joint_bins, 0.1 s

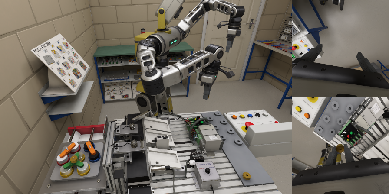R joints 76 56 -67 117 -92 104 59, 390 -229 1056, 0 0 -100, -1 -100 0, 23. L joints -32 134 43 109 -55 81 -137, 397 244 1162, 0 0 -100, 0 100 0, 110. Torso joints 477. Base. Camera 512 -958 1485, -46 71 -53, 85 52 -4

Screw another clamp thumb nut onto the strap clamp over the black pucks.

126 142 131 127 130 127 100 35 128 128 128 128 128 128 128 255 128 128 128 128
